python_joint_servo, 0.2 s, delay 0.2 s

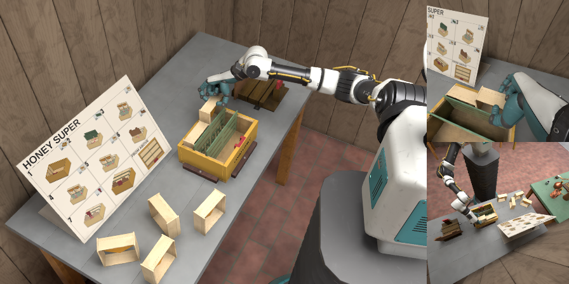R joints 7 54 88 68 -51 24, 501 -479 156, 17 46 -87, 94 -34 1, 19, tips 17 23 107, 17 70 108, 6 45 63, -10 43 56, -22 42 51. Torso joints 402. Base. Camera 323 542 1163, 11 -64 -76, -99 -17 0
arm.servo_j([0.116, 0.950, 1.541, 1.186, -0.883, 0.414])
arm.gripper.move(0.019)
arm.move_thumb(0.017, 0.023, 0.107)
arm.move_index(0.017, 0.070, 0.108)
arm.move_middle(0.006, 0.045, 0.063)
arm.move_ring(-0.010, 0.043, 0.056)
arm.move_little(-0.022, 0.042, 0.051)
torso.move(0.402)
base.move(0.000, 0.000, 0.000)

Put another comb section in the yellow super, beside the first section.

arm.servo_j([0.137, 0.864, 1.447, 1.163, -0.860, 0.312])
arm.gripper.move(0.005)
arm.move_thumb(0.017, 0.028, 0.105)
arm.move_index(0.018, 0.062, 0.105)
arm.move_ring(-0.010, 0.044, 0.056)
